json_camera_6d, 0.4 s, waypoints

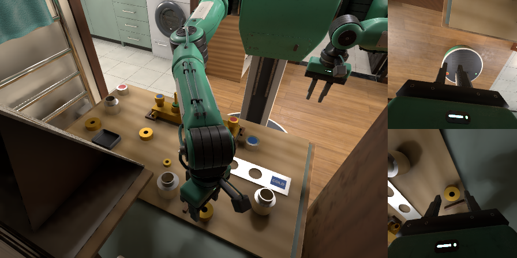R 26 181 539, 0 72 70, -66 52 -54, 59. L 396 -106 747, -1 72 70, -90 -31 30, 26. Camera 560, 1 -72 -70
{"right": {"position": [0.026, 0.181, 0.539], "rotation": [0.750, 0.461, -0.474, -0.662, 0.521, -0.539], "gripper": 0.059}, "left": {"position": [0.396, -0.106, 0.747], "rotation": [-0.429, 0.627, -0.650, -0.903, -0.306, 0.301], "gripper": 0.026}}

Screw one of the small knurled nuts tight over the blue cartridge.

{"right": {"position": [0.024, 0.195, 0.557], "rotation": [0.750, 0.461, -0.475, -0.662, 0.522, -0.538], "gripper": 0.059}, "left": {"position": [0.396, -0.106, 0.747], "rotation": [-0.429, 0.627, -0.650, -0.903, -0.305, 0.302], "gripper": 0.026}}
